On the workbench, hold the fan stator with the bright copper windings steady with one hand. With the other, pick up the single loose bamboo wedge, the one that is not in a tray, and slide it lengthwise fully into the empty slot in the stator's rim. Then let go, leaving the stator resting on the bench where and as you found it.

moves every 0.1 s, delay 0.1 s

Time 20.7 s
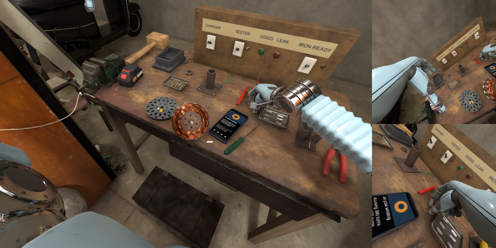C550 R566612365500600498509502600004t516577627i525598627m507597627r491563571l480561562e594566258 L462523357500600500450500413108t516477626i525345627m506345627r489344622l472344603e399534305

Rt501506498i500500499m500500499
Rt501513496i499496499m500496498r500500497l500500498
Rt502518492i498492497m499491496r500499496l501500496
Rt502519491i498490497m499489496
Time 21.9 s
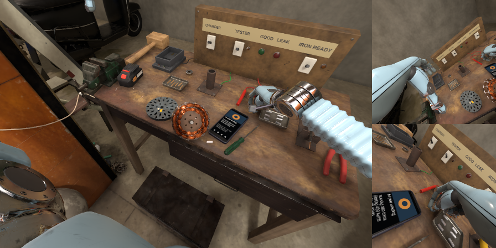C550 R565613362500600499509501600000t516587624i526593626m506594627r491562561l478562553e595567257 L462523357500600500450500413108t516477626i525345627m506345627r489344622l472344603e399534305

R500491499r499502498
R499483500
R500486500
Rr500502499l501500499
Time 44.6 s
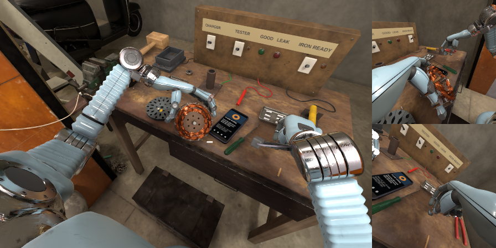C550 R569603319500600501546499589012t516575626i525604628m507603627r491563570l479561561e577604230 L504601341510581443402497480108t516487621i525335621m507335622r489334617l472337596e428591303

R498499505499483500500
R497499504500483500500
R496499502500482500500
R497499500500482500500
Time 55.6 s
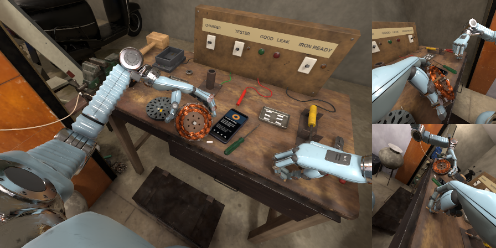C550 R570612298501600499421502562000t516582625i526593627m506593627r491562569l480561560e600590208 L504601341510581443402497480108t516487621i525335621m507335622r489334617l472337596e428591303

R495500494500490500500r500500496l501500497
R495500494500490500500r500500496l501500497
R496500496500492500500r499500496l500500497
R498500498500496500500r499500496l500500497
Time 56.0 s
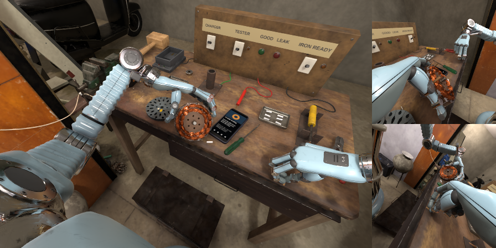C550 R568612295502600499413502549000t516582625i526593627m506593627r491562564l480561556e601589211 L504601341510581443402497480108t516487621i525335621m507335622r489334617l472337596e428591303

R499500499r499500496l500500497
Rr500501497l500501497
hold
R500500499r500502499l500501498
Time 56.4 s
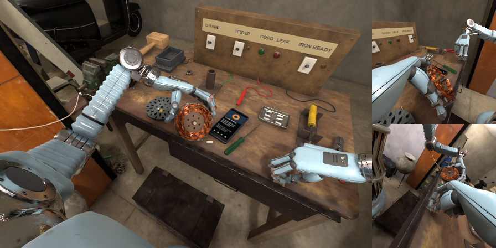C550 R568612295502600499412502547000t516582625i526593627m506593627r491562560l478562552e601589211 L504601341510581443402497480108t516487621i525335621m507335622r489334617l472337596e428591303

R499500498r499502499
R498500497r499502499
R498500496r499502499
R498500496
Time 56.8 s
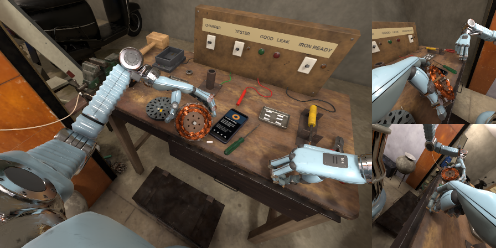C550 R567612294502600499412502547000t516582625i526593627m506593627r490564558l478562551e601589211 L504601341510581443402497480108t516487621i525335621m507335622r489334617l472337596e428591303

R498500496
R498500497e497503499
hold
R499500499
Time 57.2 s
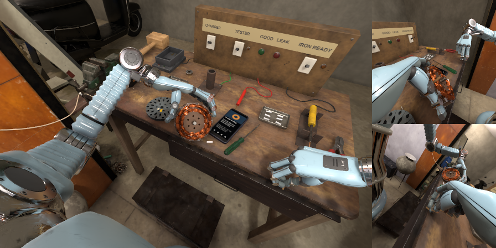C550 R567613293502600500412502547000t516582625i526593627m506593627r490565558l478562551e600590209 L504601342510581443402497480108t516487621i525335621m507335622r489334617l472337596e428591303

hold
hold
hold
R500500499
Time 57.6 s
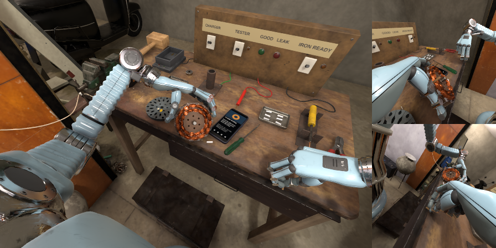C550 R567613293502600499412502547000t516582625i526593627m506593627r490565558l478562551e600590209 L504601342510581443402497480108t516487621i525335621m507335622r489334617l472337596e428591303

hold
hold
Rt501500500i500502500m500502500r500500502l501500502
Rt500495501i501507501m501508501r500500505l501499504
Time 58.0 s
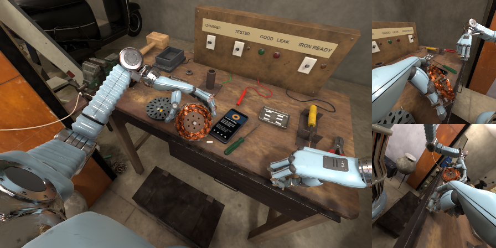C550 R567613292502600499412502547000t516582625i526593627m506593627r490565558l478562551e600590209 L504601342510581443402497480108t516487621i525335621m507335622r489334617l472337596e428591303

Rt500492502i500511501m501511501r500497510l502498509
Rt500490502r500499510l501499505
Rt500491501m500505500
Ri500502500r500500503l501500502
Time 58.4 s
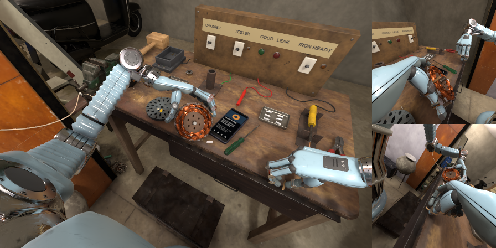C550 R567612292502600499412502547012t516575627i526603628m507603628r491562568l479561558e600590209 L504601342510581443402497480108t516487621i525335621m507335622r489334617l472337596e428591303

Rt500496500r500500502l501500502
Rl501500502
R500496500l501500502
R500491500l501500502
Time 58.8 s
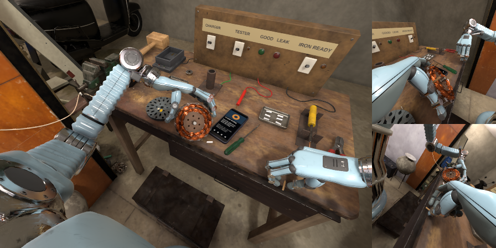C550 R567612292502600499412502547017t516571626i526604628m507604628r491563571l479561560e600590209 L504601342510581443402497480108t516487621i525335621m507335622r489334617l472337596e428591303

R500486500t500502500l501500502
R500483499t500503500
R499486500
R499491500
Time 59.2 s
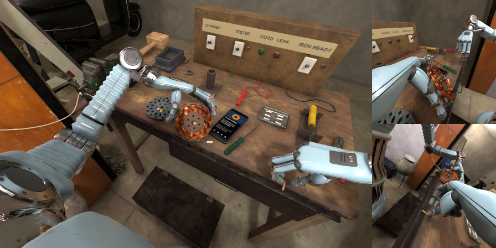C550 R567606292502600500412502547015t516572627i526604628m507604628r491563572l479561562e602588210 L504601342510581443402497480108t516487621i525335621m507335622r489334617l472337596e428591303

R500496500
hold
hold
Rt500499500i500503501m500499499
Rt499488503i499514504m499491495
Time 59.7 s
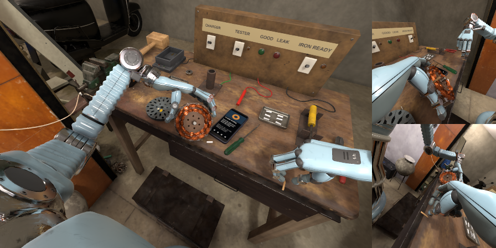C550 R567605292502600499412502547015t516573627i526604628m507604628r491563572l479561562e602587211 L504601342510581443402497480108t516487621i525335621m507335622r489334617l472337596e428591303

Rt499472504i498532504m498476480
Rt500460501i496541500m499471471
Rt501463498i492535496m500477463
Rt501475496m501488475
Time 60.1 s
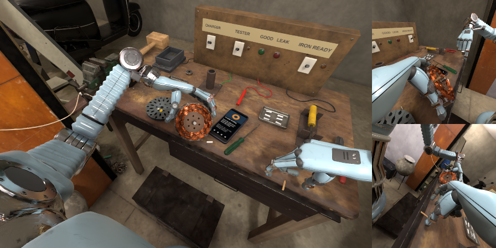C550 R567605292502600499412502547053t516541630i523643631m505577602r491563572l479561562e602587211 L504601342510581443402497480108t516487621i525335621m507335622r489334617l472337596e428591303

Ri495507497m502495487
Rt500494498i498502499m501498495
hold
Rm500500499
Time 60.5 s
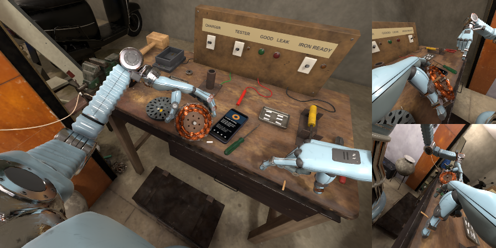C550 R567605292502600499412502547073t516523627i517655628m507569582r491563572l479561562e602587211 L504601342510581443402497480108t516487621i525335621m507335622r489334617l472337596e428591303

R500499501500501500500t500505501i500493500
R498498506500505500500t500513500i500488500
R496496512500509500500i500489500
R494494518500514500500t500509500i500489500
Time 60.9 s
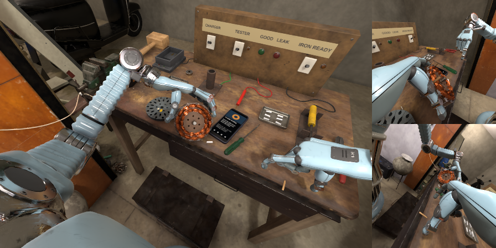C550 R566604294502600499415502552060t516531627i516646628m507569582r491563572l479561562e602587211 L504601342509581443402497480108t516487621i525335621m507335622r489334617l472337596e428591303

R493494521500517500500t500510501i500488500
R494495521501518500500i500489500
R495496521501518500500i500489500
R497498519501518500500t500505499i500488500
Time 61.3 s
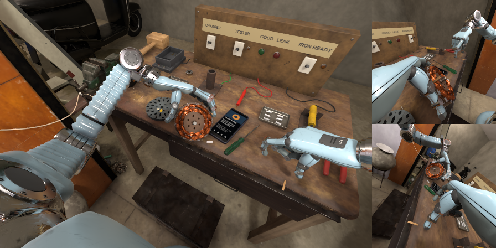C550 R563602304502600499431502572044t516540628i517632628m507569582r491563572l479561562e601588214 L504601342509581443402497480108t516487621i525335621m507335622r489334617l472337596e428591303

R498500518501518500500t500506500i500488500
R499501517501518500500t500511500i500488500
R500500516501518500500t500510500i500488500e489510507
R501500513501519500500t500511500i500488500
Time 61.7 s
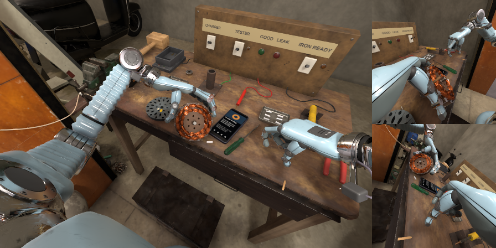C550 R563602312501600499453502588027t517549628i517617628m507569582r491563572l479561562e598591217 L504601342509581443402497480108t516487621i525335621m507335622r489334617l472337596e428591303

R502501511501518500500t499511499i500488500
R503501511501518500500t499510499i500495500
R504500510500518500500t499510499i500495500
R504500507500518500500t499511501i500496500
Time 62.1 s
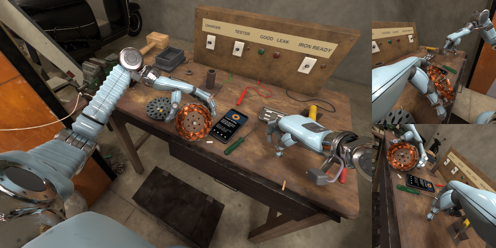C550 R564602317500600499480501598011t517560628i517606628m507570582r491563572l479561562e593595220 L504601342509581443402497480108t516487621i525335621m507335622r489334617l472337596e428591303

R504500505501518499500t499511499
R504501504500518499500t499509498
R505501503500518500500t499506498
R505501501500518500500
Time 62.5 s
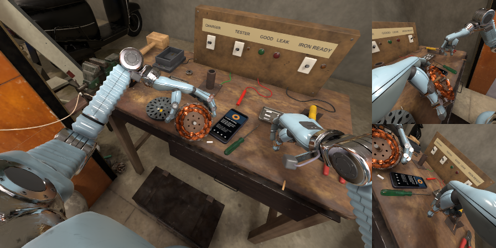C550 R566603320500600499508501600000t517570627i517604628m507570582r491563572l479561562e588598224 L504601342509581443402497480108t516487621i525335621m507335622r489334617l472337596e428591303

R505501498500518499500
R504500497500517499500
R503500496501517500500t498502500
R502500496502517501500t498500500
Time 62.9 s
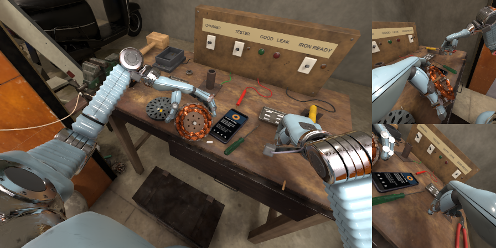C550 R568603319500600501539500592000t519577626i517603628m507568582r491563572l479561562e581602228 L504601342509581443402497480108t516487621i525335621m507335622r489334617l472337596e428591303

R500499498503517501500
R495497503507515502500
R490495507511513502500m500501499
R488494508512512503500
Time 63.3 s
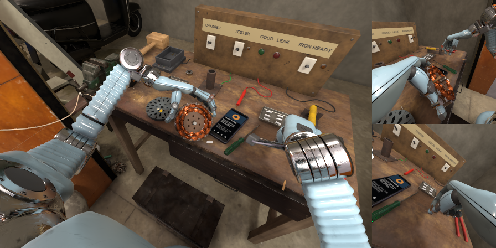C550 R567602320498600509557494582000t519577626i517603628m507568582r491563572l479561562e575604231 L504601342509581443402497480108t516487621i525335621m507335622r489334617l472337596e428591303

R488494507512512503500
R489494505513512503500
R489493504513512503500
R490493502513512503500
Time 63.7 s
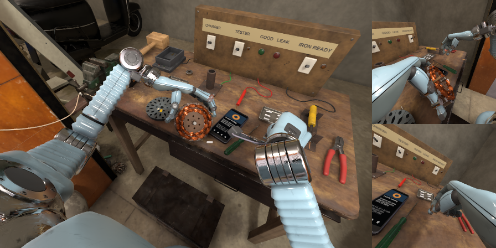C550 R562599324497596529572482567000t519577626i517603628m507568582r491563572l479561562e566608232 L504601342509581443402497480108t516487621i525335621m507335622r489334617l472337596e428591303

R490494501513512504500
R490495499513512504500m499501499
R490494498513512503500i501499499e483504500
R490494497513512503500 L501500499
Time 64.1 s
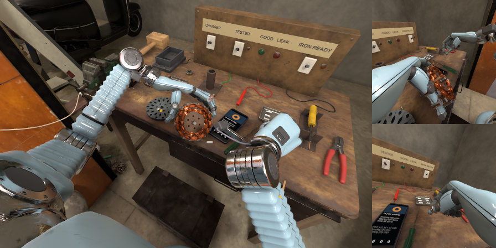C550 R557596325499588548584475547000t518577626i517603628m506568582r491563572l479561562e557611231 L504601342509581443402497480108t516487621i525335621m507335622r489334617l472337596e428591303

R492495495512512503500i500499500 L501499498
R493497492512512503500 L501499497501499500500
R496499488513512504500 L501500497t500499500i500506504m500507504r500507504l500504504
R501503483513512504500 Li500511506m500512506r500512506l500507508
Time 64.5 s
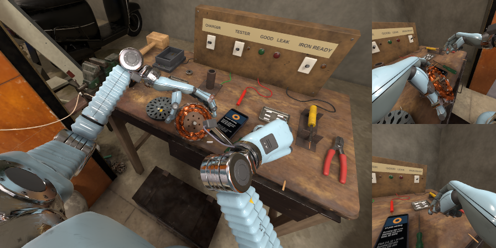C550 R554593323506577564593472525000t518577626i518603628m506569582r491563572l479561562e549612230 L504601341510582443402497479108t516488621i525335621m507335622r489335617l472337596e428591303

R505506479513512503500 Li500511505m500512505r500512505l500507508
R507507476513512503500e497505481 Lt501500500i500498499m500511502r500512502l501509507
R507508475512512503500e497504481 Lt500497502i500502501m500499500r500501500l500502502
R506509475512512504500i500499500m499500500e495504481 Lt500491504i499507503m500500501
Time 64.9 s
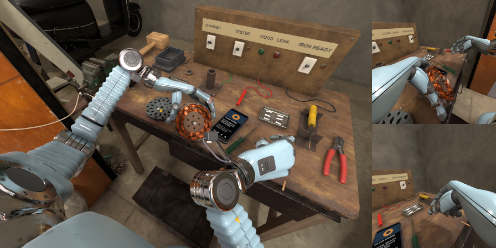C550 R557595312516561578597475499000t518577626i518603628m506569582r491563572l479561562e545615220 L504601341510582443402498479108t516488620i525339624m507345626r489350622l473350607e428591302

R506510473513513504500 Lt500485506i499513505m500503501
R505511472513513503500 Lt500486505i499514505m500506501
R504512471512512503500 Lt500486504i499518507m500510503r500503500l501501501
R503513470512512504500 Lt500488503i499520507m500513502r500507500l501505502
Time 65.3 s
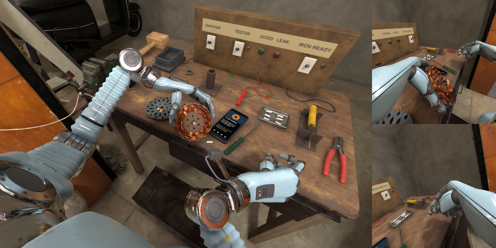C550 R560599302527548584596481479000t517576626i518602628m505568582r491563572l479561562e543616213 L504601341510582443402498479108t516476626i525342625m507346627r489346622l472345604e427591302

R503514470513513504500i500500499 Lt500488503i499522507m500513502
R502515469513513503500 Lt500486503i499519505l500503500
R501517470512512503500e486500479 Lm500510501
R502521476510510503500i501500500e483499480
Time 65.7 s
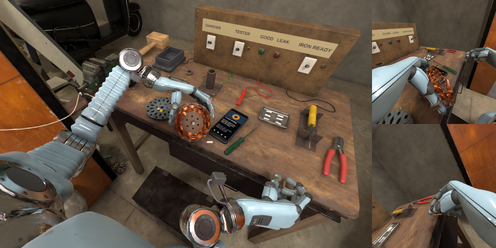C550 R561605288541533585591493459000t517576626i518603627m505568582r491563572l479561562e539617204 L504601341510582443402498479108t515478626i525344627m507349628r489353622l473351606e428591302

R503523484508508503500
R504523494i500499500
R503519502
R502510503i499499500
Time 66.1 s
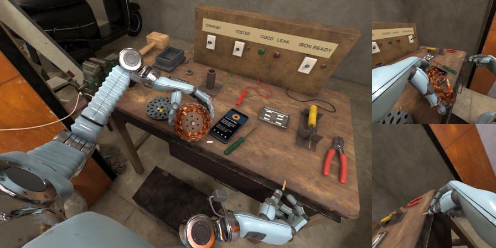C550 R563614282548526584587500450000t517576626i519602627m505568582r491563572l479561562e534617197 L504600341510582443402497479108t515478626i525344626m507349627r489353622l473351606e428591302

R501503501
hold
hold
R501500502
R503500505
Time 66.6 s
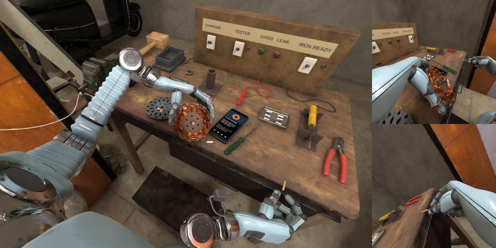C550 R563616283548526584587500450000t517576626i519602627m505568582r491563572l479561562e535617198 L504600341510582443402497479108t515478626i525344626m507349627r489353622l473351606e428591302

R505500507
R505500508
R504500507
R502500505
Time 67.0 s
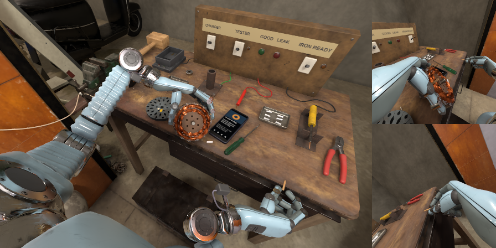C550 R565616286548526584587500450000t517576626i519602627m505568582r491563572l479561562e535617200 L504600341510582443402497479108t515478626i525344626m507349627r489353622l473351606e428591302

R501500502
Lt501486503i499519505
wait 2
Rt499504500i500496501m501501500
hold
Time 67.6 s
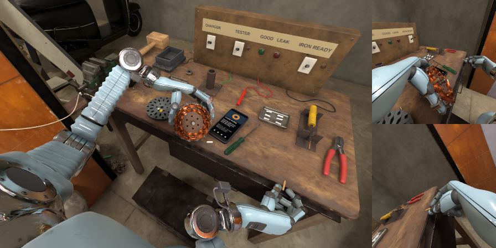C550 R565616287548526584587500450000t517576626i519602627m505568582r491563572l479561562e535617201 L504600341510582443402497479108t516478626i525344626m507349627r489353622l473351606e428591302

Rt499503500i500495500
Rt499502499i500494499
Rt499506498i500494500
Rt499504499i500498499 Lt500487503i498520506m500511502
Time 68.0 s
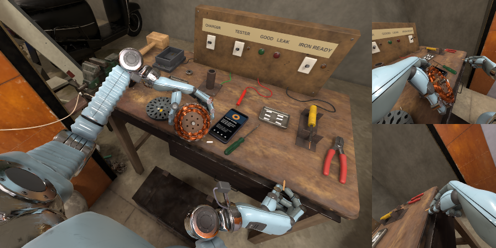C550 R565616287548526584587500450000t517579626i519597628m506570582r491563572l479561562e535617201 L504600341510582443402497479108t516478626i525344626m507349627r489353622l473351606e428591302

Rt499507498i500494498m501499496r500500497l501500498
Rt500510496i501490496r500499496l501500496
Rt500511496i501489496m501499496
Rm501499496r500500496l501500496
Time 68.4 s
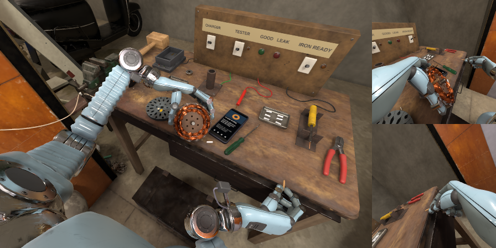C550 R565616287548526584587500450000t518581626i518597627m506571580r491562569l480561559e535617201 L504600341510582443402497479108t516479626i525345627m507350628r489353622l473351606e428591302

Rr500500496l501500497
R500498500r500500496l501500497
R500494500t499510496r499500496l500500497
R501490501
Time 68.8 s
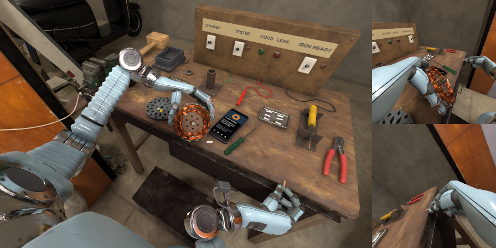C550 R565615287548526584587500450000t518581626i518596627m507571580r491561565l480561555e535617201 L504600341510582443402497479108t516479626i525345627m507350628r489353622l473351606e428591302

R501487502r499500496l500500497
R501488502
R501491501r500501497l500501498
R501495500
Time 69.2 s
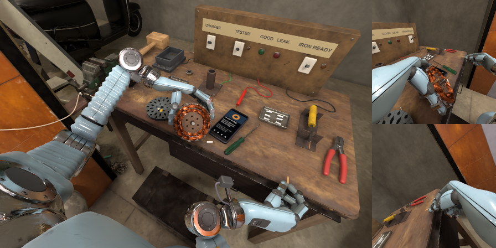C550 R566610288548526584587500450000t518582626i518597627m507571580r491561560l479561552e535617202 L504600341510582443402497479108t516479626i525345627m507350628r489353622l473351606e428591302

R501498500501501499500
Ri502489497r499502499l500501499
R500500500500500500500
hold
